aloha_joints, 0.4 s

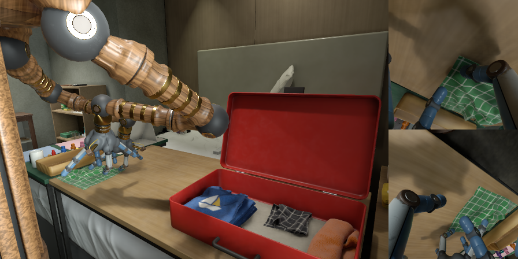R joints 17 58 -107 132 44 -84 36, 315 164 126, 6 33 -94, 17 93 33, 40, tips 0 -30 179, 146 0 157, 0 30 179, -146 0 158. L joints 60 71 -120 115 50 -96 148, 511 363 29, -3 42 -91, -14 -90 -41, 40, tips 0 30 179, 140 0 163, 0 -30 178, -146 0 157. Torso joints 397. Base. Camera -184 -768 502, 75 63 -23, 64 -77 -4
[1.042, 1.234, -2.094, 2.003, 0.871, -1.684, 2.591, 0.20, 0.000, 0.030, 0.179, 0.140, 0.000, 0.163, 0.000, -0.030, 0.178, -0.146, 0.000, 0.157, 0.301, 1.005, -1.865, 2.298, 0.761, -1.470, 0.627, 0.21, 0.000, -0.030, 0.179, 0.146, 0.000, 0.157, 0.000, 0.030, 0.179, -0.146, 0.000, 0.158, 0.397, 0.000, 0.000, 0.000]

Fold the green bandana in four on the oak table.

[1.125, 1.228, -2.085, 2.023, 0.879, -1.593, 2.579, 0.30, 0.000, 0.048, 0.184, 0.146, 0.000, 0.157, 0.000, -0.030, 0.179, -0.146, 0.000, 0.158, 0.179, 0.997, -1.796, 2.213, 0.803, -1.509, 0.633, 0.20, 0.000, -0.029, 0.179, 0.146, 0.000, 0.157, 0.000, 0.030, 0.179, -0.146, 0.000, 0.157, 0.396, 0.000, 0.000, 0.000]
